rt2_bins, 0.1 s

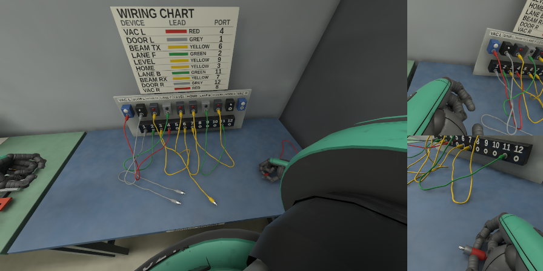R 213 -431 11, -5 56 -83, 100 7 -1, 1, tips 19 34 106, 19 57 107, 6 45 62, -10 43 56, -22 42 51. L 481 288 224, -22 -73 -65, -97 24 5, 11, tips 18 -28 106, 17 -65 108, 6 -43 74, -10 -40 66, -21 -39 60. Base. Head -28 45. Camera 79 -38 595, 61 -33 -72, -47 -88 1

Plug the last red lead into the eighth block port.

0 137 136 137 128 132 121 255 128 128 128 128 128 128 128 128 128 128 128 128 128 128 128 128 128 128 128 128 128 223 128 128 128 128 128 128 128 128 128 128 128 128 128 128 128 128 128 128 128 128
